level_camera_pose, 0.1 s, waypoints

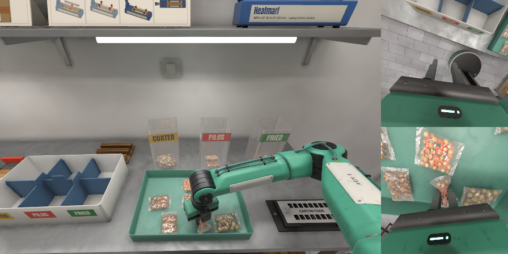R 37 610 278, 0 100 0, 93 0 36, 17. L -506 314 113, -2 99 14, 99 0 17, 36. Base. Head -9 34. Camera 1439, 0 57 82, 100 0 0
R509652320500600500593500536017 L374578278498599514599500517036 B500500500 E500500

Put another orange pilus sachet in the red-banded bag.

R510639322500600500593500536016 L374578278497599515598500517036 E503500
